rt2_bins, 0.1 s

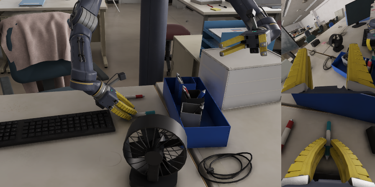R 651 -78 19, -20 71 -68, 96 28 0, 10. L 683 281 302, 79 -61 -7, -60 -75 -27, 110. Camera 1582 -21 614, -88 -2 -48, -4 100 2

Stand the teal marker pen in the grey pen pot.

0 129 129 141 130 122 132 255 128 128 128 128 128 128 0
